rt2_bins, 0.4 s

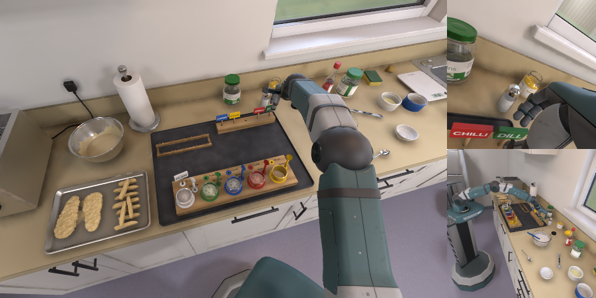R 661 495 97, -7 16 -98, 91 42 0, 32, tips 15 23 124, 23 71 126, 7 70 125. Base. Head 40 55. Camera -4 220 738, 44 37 -82, 64 -77 0

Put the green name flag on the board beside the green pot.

0 128 128 126 128 128 128 175 128 130 128 128 125 128 128 126 128 128 128 128 128 128
